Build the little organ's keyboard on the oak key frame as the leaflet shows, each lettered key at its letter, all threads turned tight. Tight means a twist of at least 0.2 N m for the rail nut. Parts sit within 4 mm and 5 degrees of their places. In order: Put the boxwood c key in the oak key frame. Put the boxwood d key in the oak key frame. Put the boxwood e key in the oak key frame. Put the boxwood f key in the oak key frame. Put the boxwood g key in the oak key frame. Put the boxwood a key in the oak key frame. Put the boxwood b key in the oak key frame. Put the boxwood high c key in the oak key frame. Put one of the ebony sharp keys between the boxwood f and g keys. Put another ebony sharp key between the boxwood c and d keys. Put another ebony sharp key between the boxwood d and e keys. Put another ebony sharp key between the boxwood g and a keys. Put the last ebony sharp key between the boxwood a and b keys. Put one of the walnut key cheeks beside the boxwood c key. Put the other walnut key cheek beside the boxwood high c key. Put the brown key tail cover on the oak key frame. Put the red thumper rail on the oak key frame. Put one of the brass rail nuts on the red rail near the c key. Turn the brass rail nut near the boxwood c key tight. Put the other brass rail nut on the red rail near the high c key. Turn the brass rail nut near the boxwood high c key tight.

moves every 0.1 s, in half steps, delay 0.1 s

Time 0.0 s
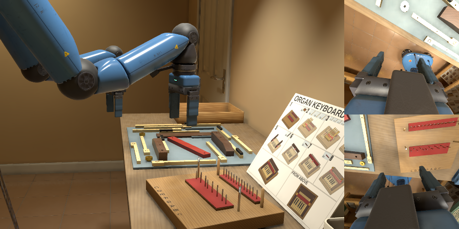C512 R512561511500600500545500411094e450526466 L447581622500600500545500411094e391530565

hold
L497500486
L494500467
L488500443
L482498420
L476498408
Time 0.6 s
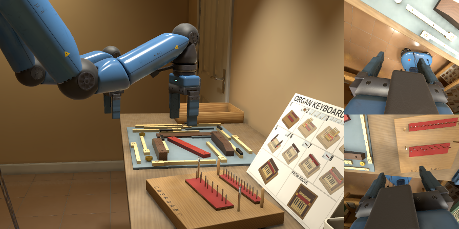C512 R512561511500600500545500411094e450526466 L445581612500600500545500411094e388533560

L469500404
L465500403
L461500408
L456502409
L452502411
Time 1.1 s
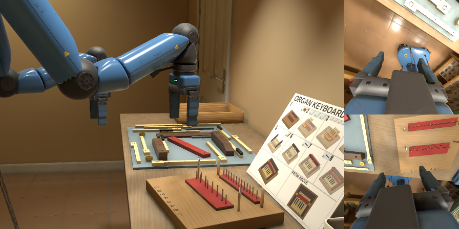C512 R512561511500600500545500411094e450526466 L436581586500600501545500411094e373540543

L449500416
L446500424
L453500438
L466500457
L481500478
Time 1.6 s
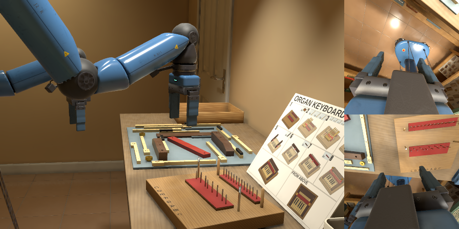C512 R512561511500600500545500411094e450526466 L421581565500600501545500411094e352540529

hold
hold
hold
L500500500
R498498499 B502501503
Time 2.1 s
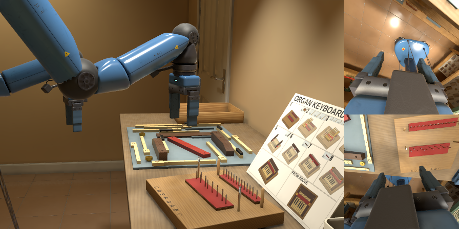C512 R512561511500600500545500411094e450526466 L421581564500600500545500411094e351540529

B506504510
B512508519
B517512529
B522515538
B527518544
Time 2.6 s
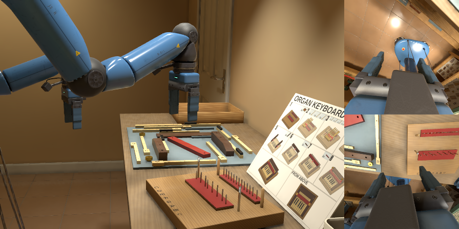C512 R512560527500600501551500414094e453526476 L418581573500600500551500414094e351540533

B530521550
B531523554
B532523556
B533523557
B532523556
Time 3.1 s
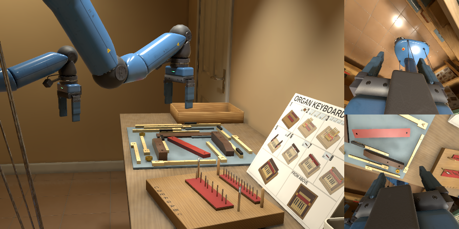C512 R509561575500600500567500426094e460526511 L406581601500600500567500426094e349540547

B530522552
B527519546
B524516540
B519513533
B514509524
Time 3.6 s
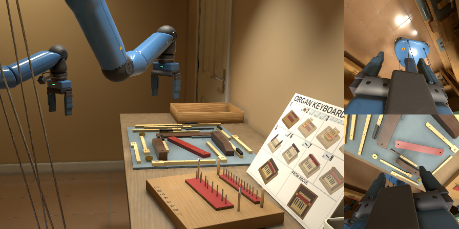C512 R496561616500600500580500440094e461526546 L391581623500600500580500440094e345540560

B508505514
hold
hold
R501506496500514500460
R501514503500532500460
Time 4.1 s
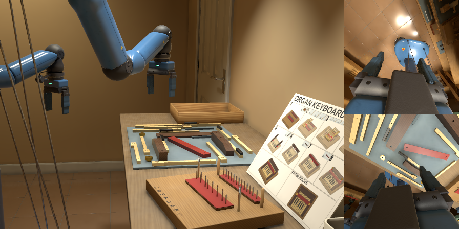C512 R493561623500600500581500441094e460526554 L388581626500600500582500442094e343540563

R507522522500552500460
R513528541500570500460
R518530549501580498460
R520528545501584498464
R516524533500586500500
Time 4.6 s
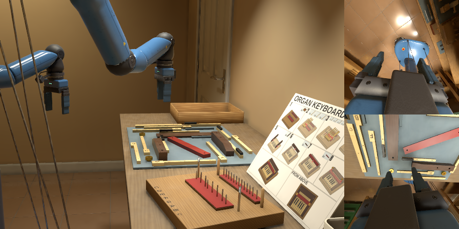C512 R496568631500600499532499405054e462523559 L388581627500600500582500442094e343540563

R508522520503588499500
R497524501503588499500
R485526480501586498500
R471526451501586498500
R460526424500584500500
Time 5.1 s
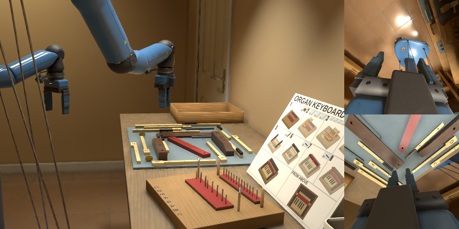C512 R495576630500600500444500417023e460524557 L388581626500600500582500442094e343540563

R450526403500576500500
R444524391500564500500
R443526385500552500500
R445526387500544500500
R447526393499538502500
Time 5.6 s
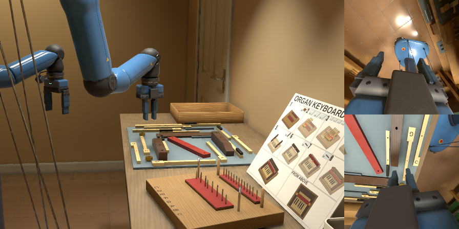C512 R482583603500600500409501459023e449537535 L388581626500600500582500442094e343540563

R453526407499534502500
R468528434499526502500
R480530462498518499500
R491526484498510499500
R498518496
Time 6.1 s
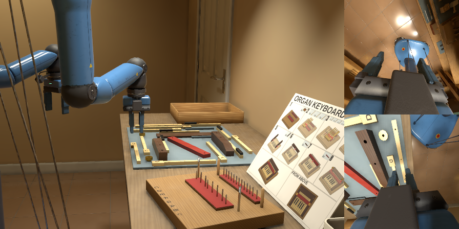C512 R472591584501600500401501484023e439541512 L388581626500600500582500442094e343540563

R502508501
R500502500
hold
hold
hold
hold
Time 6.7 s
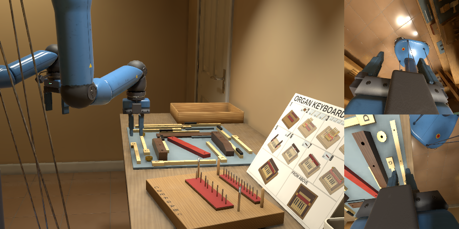C512 R472592584500600500401500484023e439541512 L388581626500600500582500442094e343540563

hold
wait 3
R501498503
hold
R500500500
hold
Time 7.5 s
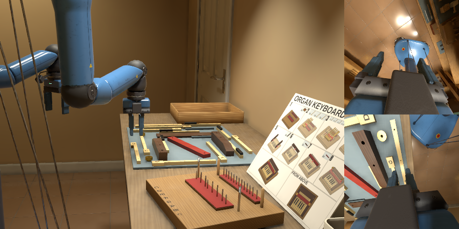C512 R472592584500600500401500484023e439541512 L388581626500600500582500442094e343540563

R500504500
R498520503
R497540508
R498558506502498501500
R500564500
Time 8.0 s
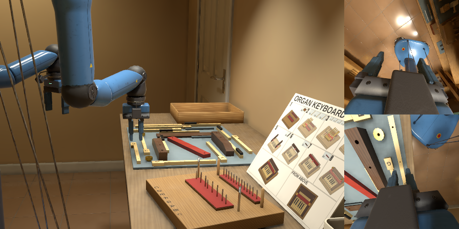C512 R472598586500600500401500484023e439541513 L388581626500600500582500442094e343540563

R499550497500500500500
R500530500
R500512500
hold
hold
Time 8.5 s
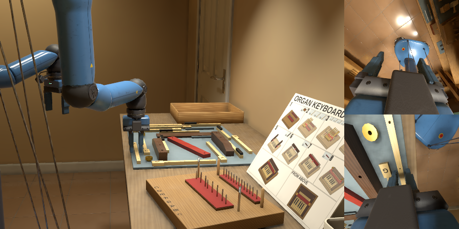C512 R472608585500600500401500483023e439541513 L388581626500600500582500442094e343540563

R500500500500500500476
hold
hold
hold
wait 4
R500480500
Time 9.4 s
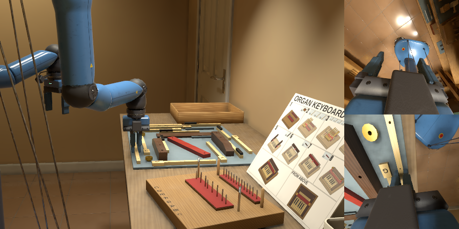C512 R472608585500600500401500483011e439541513 L388581626500600500582500442094e343540563

R500456500
R503430495500494500500
R512410489500486500500
R530408470500472500500
R551418450497456501500
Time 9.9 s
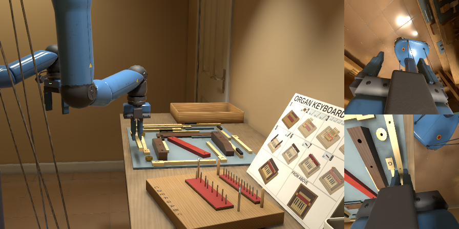C512 R473593584500600501402500478011e439541512 L388581626500600500582500442094e343540563

R568444430497444501500
R579470413498438499500
R577488402498436499500
R575496398498434499500
R570500395498434499500
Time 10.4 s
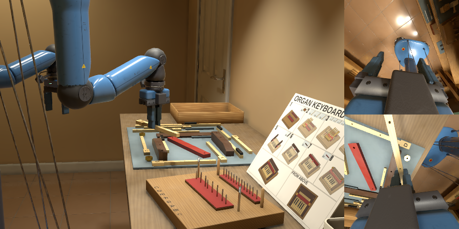C512 R493580562500600501431500428011e436541509 L388581626500600500582500442094e343540563

R562502392498434499500
R558502387497434498500
R553500384497436498500
R547500382498438499500
R541502380497438501500
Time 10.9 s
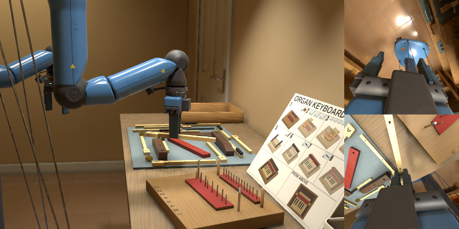C512 R508580534500600501480501402011e435541509 L388581626500600500582500442094e343540563

R534502383496442499500
R527502387498448499500
R519506409498460499500
R511512435497472501500
R506516463497484501500
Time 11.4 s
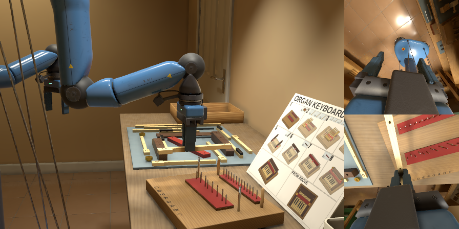C512 R517581505500600501530501405011e439541510 L388581626500600500582500442094e343540563

R502520487
R499516497
R500510500
R500504500
hold
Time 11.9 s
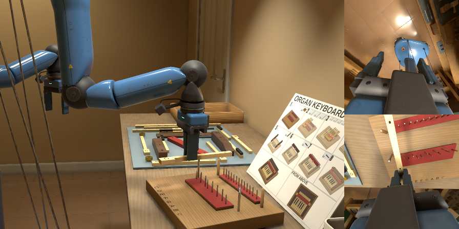C512 R518585500500600500537500407011e440541510 L388581626500600500582500442094e343540563

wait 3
R500500500
hold
R500502500
R500504500
R500506500
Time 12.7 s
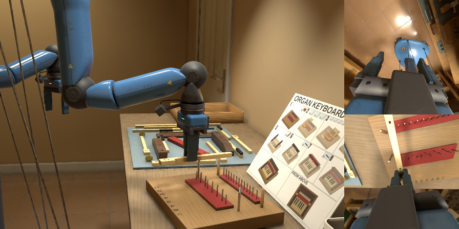C512 R518585500500600500537500407011e440541510 L388581626500600500582500442094e343540563

R500508500
R500508500
R500508500
R500510500
R500510500
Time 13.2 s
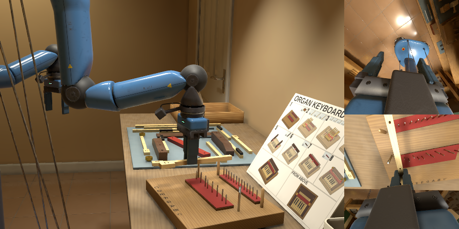C512 R518588500500600500537500407011e440541510 L388581626500600500582500442094e343540563

R500510500
R500510500
R498510499
R498508499
R500508500
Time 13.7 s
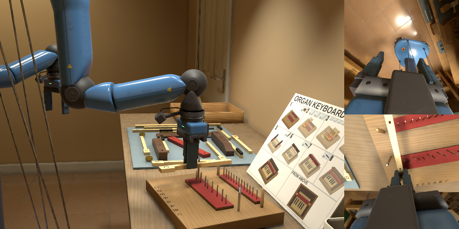C512 R518591500500600500537500407011e439541510 L388581626500600500582500442094e343540563

R500510500
R500510500
R500510500
R500510500
R500508500
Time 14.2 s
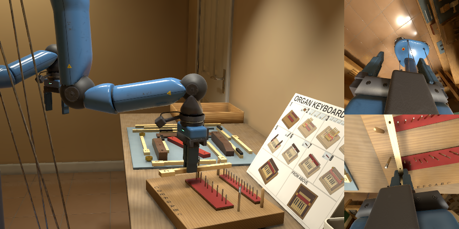C512 R518594500500600500537500407011e439541510 L388581626500600500582500442094e343540563

R498510499
R500510500
R500510500
R500510500
R500510500
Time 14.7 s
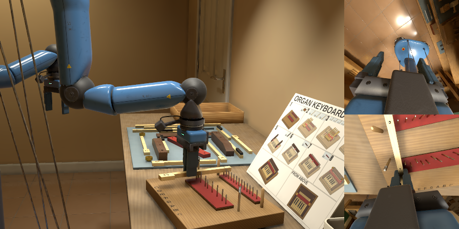C512 R518597500500600500537500407011e439541510 L388581626500600500582500442094e343540563

R500508500
R500508500
R500510500
R500508500
hold
